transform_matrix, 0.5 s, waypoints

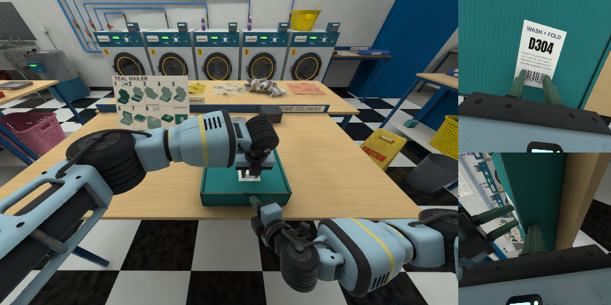R 453 -80 69, 88 28 -37, -36 -11 -93, 0. L 539 -74 97, 24 1 -97, 1 -100 0, 36. Base. Head 0 42. Camera 190 0 514, 74 0 -67, 0 -100 0
right matrix: 0.303 -0.356 0.884 0.453 -0.953 -0.107 0.284 -0.080 -0.007 -0.928 -0.372 0.069; gripper: 0.000
left matrix: 0.972 0.015 0.236 0.539 0.013 -1.000 0.008 -0.074 0.236 -0.005 -0.972 0.097; gripper: 0.036
base: 0.000 0.000 0.000
head: -0.001 0.734

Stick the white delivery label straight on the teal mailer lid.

right matrix: 0.303 -0.356 0.884 0.455 -0.953 -0.106 0.283 -0.080 -0.007 -0.929 -0.371 0.069
left matrix: 0.974 0.008 0.226 0.522 0.005 -1.000 0.014 -0.074 0.226 -0.013 -0.974 0.091
